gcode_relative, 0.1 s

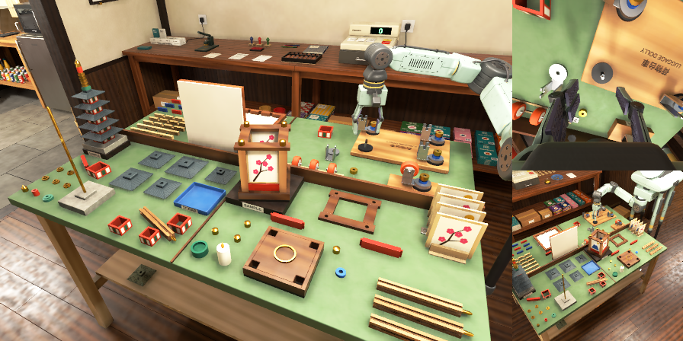R 612 -253 112, 1 0 -100, -98 -22 -1, 62. Base. Camera 615 829 642, 30 -77 -56, -94 -33 -5

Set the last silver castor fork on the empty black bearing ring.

G91 G1 X3.8 Y5.8 Z0.2 A-0.1 B0.2 C8.2 S62.4
